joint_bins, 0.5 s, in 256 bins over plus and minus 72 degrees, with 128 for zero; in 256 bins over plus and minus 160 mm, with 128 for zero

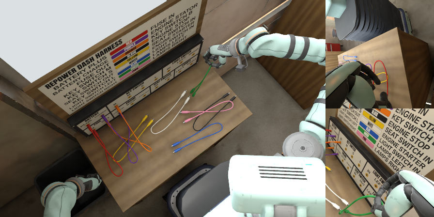R joints 83 94 -61 119 114 -60 50, 490 -241 230, -6 25 -97, 95 32 2, 0, tips 14 32 91, 16 43 92, 6 37 53. L joints 58 103 -51 117 138 -70 -95, 445 343 144, 60 3 -80, 53 74 42, 10, tips 14 -23 90, 14 -56 91, 5 -36 63. Torso joints 208. Base. Camera 242 160 1075, 25 -18 -95, -60 -80 0

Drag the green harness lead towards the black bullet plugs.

104 154 122 157 123 165 110 2 128 131 126 129 126 126 128 128 128 128 128 128 128 128 128 128 33 128 128 128 128 128 128 128 128 128 128 128 128 128
